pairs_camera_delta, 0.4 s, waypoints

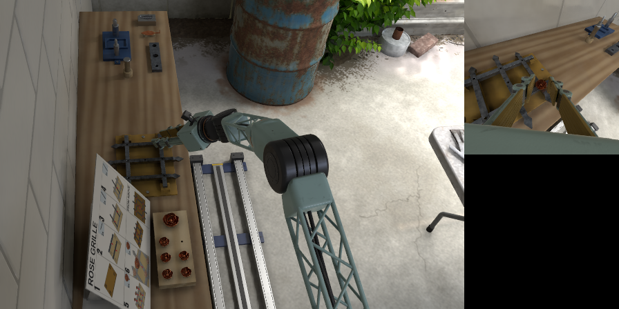R -250 -58 1812, -71 9 70, 50 -63 59, 38. Base. Camera 2185, 11 -63 -77

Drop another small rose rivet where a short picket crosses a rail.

position x=+1 y=-7 z=-10 rotation rx=+0.0 ry=+0.1 rz=+0.0 grip=+5
